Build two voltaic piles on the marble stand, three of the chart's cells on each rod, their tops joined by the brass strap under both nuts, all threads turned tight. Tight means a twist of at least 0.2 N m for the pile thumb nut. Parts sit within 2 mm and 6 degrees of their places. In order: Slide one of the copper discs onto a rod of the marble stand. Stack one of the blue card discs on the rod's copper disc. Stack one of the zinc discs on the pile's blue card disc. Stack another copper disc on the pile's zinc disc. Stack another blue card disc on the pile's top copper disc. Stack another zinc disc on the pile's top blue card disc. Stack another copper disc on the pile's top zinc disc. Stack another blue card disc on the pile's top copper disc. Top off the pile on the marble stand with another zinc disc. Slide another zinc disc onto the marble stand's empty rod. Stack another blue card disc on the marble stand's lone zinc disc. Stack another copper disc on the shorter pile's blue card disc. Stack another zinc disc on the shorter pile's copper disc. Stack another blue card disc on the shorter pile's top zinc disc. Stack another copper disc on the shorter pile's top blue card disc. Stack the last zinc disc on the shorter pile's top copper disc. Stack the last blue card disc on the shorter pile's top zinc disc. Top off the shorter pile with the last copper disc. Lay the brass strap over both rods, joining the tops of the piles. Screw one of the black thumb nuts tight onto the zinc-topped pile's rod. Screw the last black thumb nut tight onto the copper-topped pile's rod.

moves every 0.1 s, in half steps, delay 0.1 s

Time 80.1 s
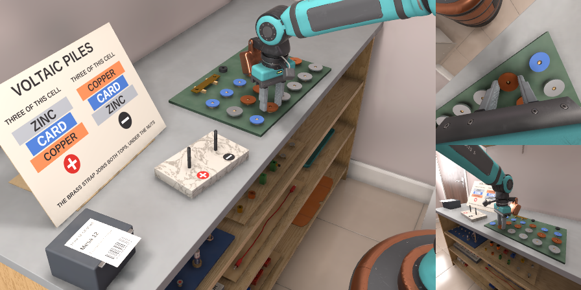C536 R537689551500600500417500445040

R475392469
R449392442
R423418413
R401454392
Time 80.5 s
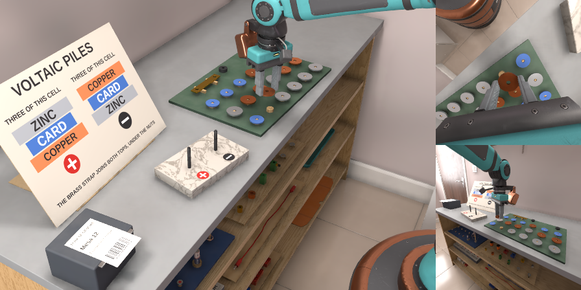C536 R530673543500600500417500445040

R390480379
R388492376
R388498373
R388500373
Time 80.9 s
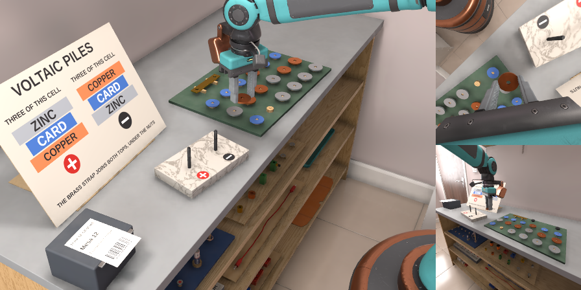C536 R514670526500600501417501445040

R388500373
R386500374
R386500374
R397500384
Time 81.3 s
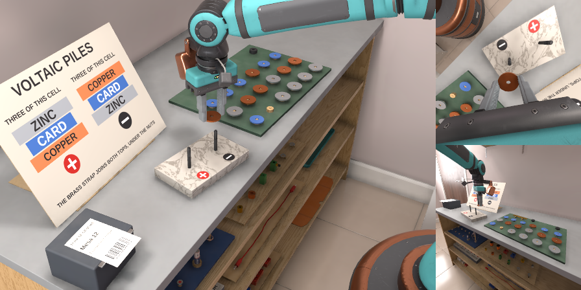C536 R495671505500600501417501445040

R415504403
R443504434
R470502466
hold
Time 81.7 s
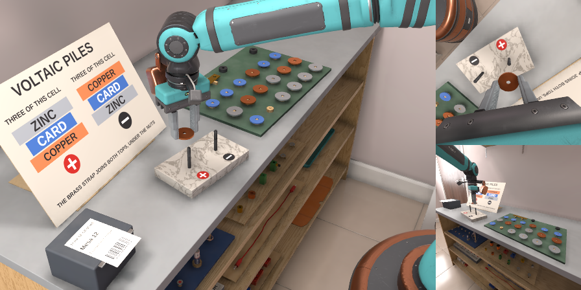C536 R482671490500600500417500445040

R498498496
hold
hold
hold
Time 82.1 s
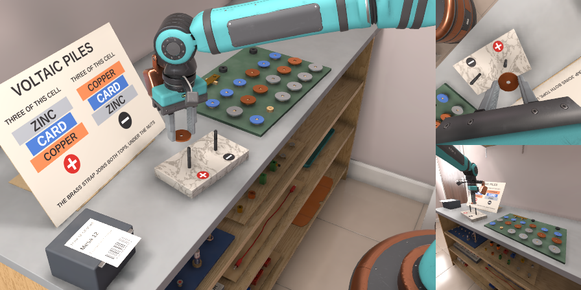C536 R481672489500600500417500445040

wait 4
R504496501
hold
hold
R510498488
R519500474
R526500464
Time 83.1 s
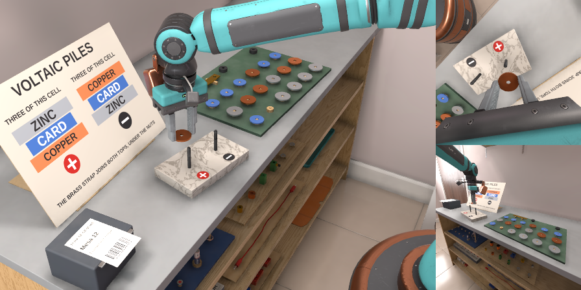C536 R481672489500600500417500445040

R527500463
R520498473
R513498484
hold
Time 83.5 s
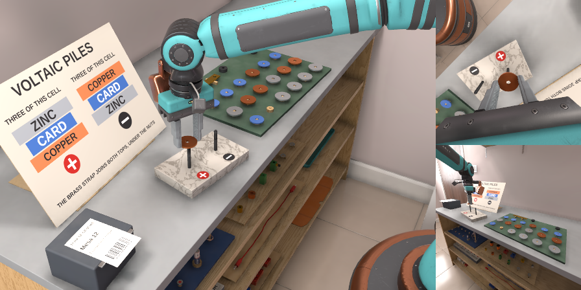C536 R485672483500600500417500445040

hold
hold
hold
R503506499
R503520499
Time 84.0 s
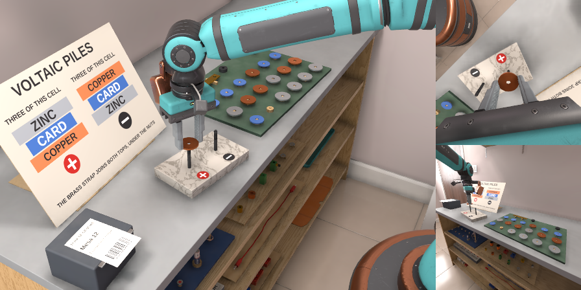C536 R485672483500600500417500445040

R503542499
R502558501
R502564501
R503562499
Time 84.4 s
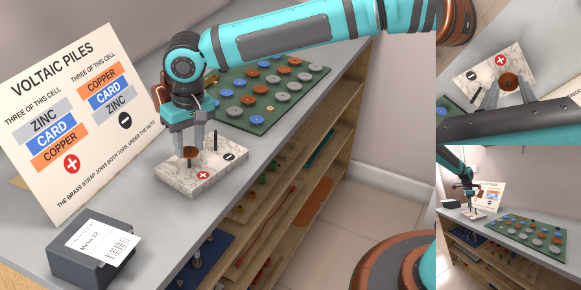C536 R485681483500600500417500445040

R503546499
R503532499
R503516499
hold
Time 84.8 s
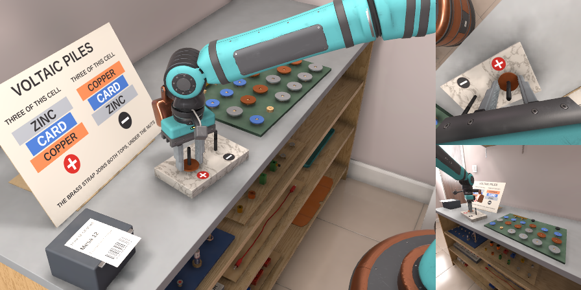C536 R485688483500600500417500445040

hold
hold
hold
R502496501500500500518
hold
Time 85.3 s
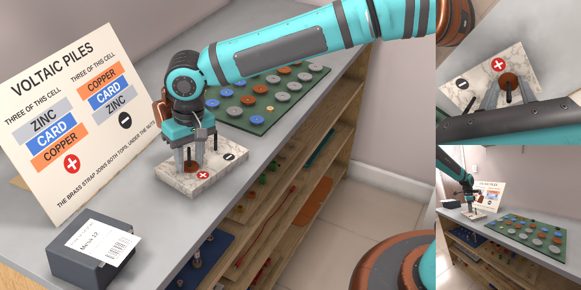C536 R485688483500600500417500445040

hold
R503496499
R503484499
R503460499
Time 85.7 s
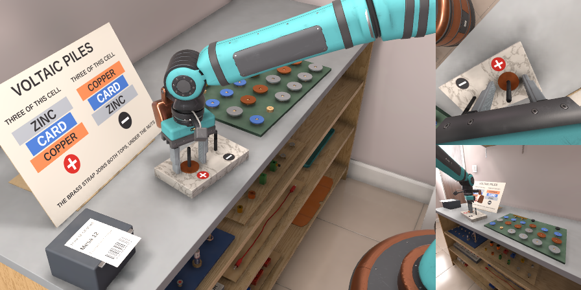C536 R485688483500600500417500445058

R507428512
R512398532
R526398565500500500491
R544426601
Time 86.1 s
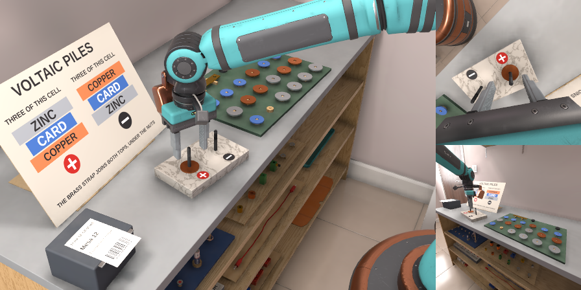C536 R486677486500600500417500445058

R562462627
R575484636
R588492635
R597496629
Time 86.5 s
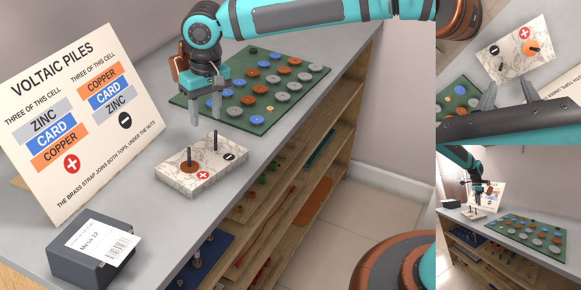C536 R496670506500600499417500445049

R607498621
R617502613
R620518601
R616548586
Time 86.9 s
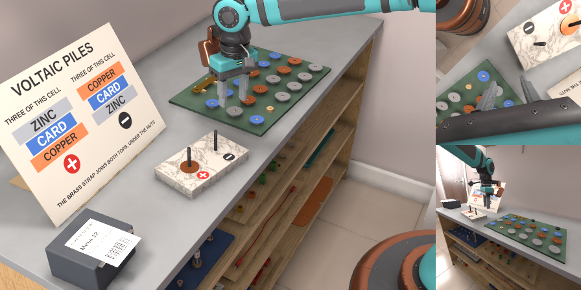C536 R515671527500600499417499445049

R592572563
R560580537
R529564517
R511538505
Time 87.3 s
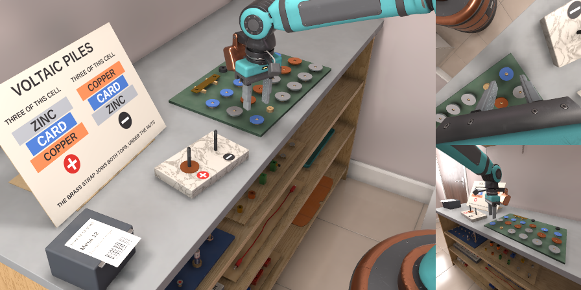C536 R527682536500600499417500445049

R504516501
hold
hold
hold
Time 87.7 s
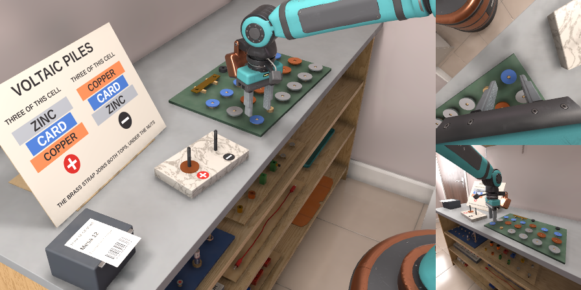C536 R527685536500600500417500445049

R501508498
R501520498
R501528498
R503528499
R503522499
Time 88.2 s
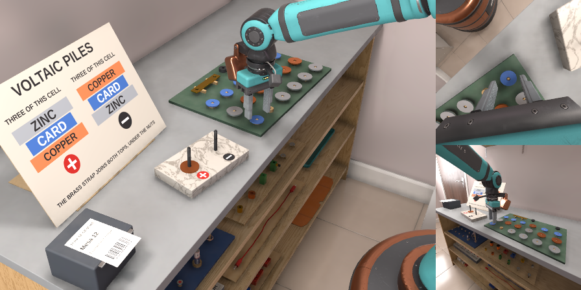C536 R527687536500600500417500445049

R503514499
hold
R502502501
hold
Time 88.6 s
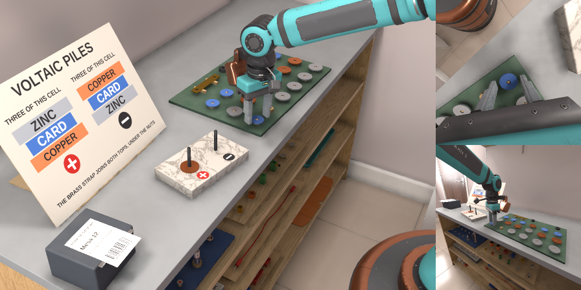C536 R527691536500600500417500445049

hold
R501498498
hold
hold
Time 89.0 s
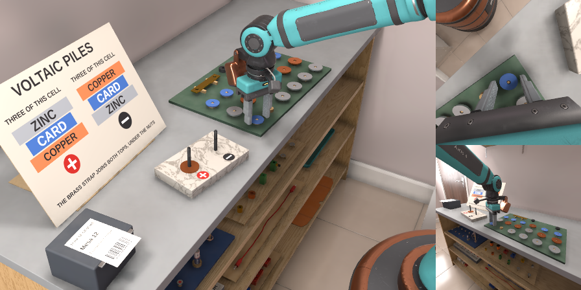C536 R527691536500600500417500445049

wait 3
R501498498500500500460
R501498498500500500460
R501498498500500500460
R503496499500500500490
